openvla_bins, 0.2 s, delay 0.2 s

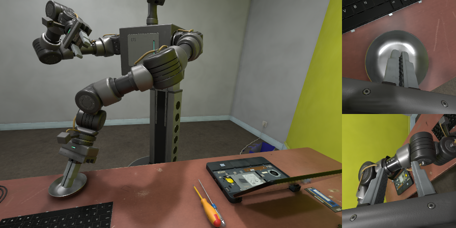R -299 -221 531, 51 69 -51, -67 70 26, 40. L -317 210 479, -26 94 -21, -91 -17 37, 3. Camera 389, 5 -95 -32

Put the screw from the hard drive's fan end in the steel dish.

128 128 128 128 128 128 94 128 130 128 128 128 128 0
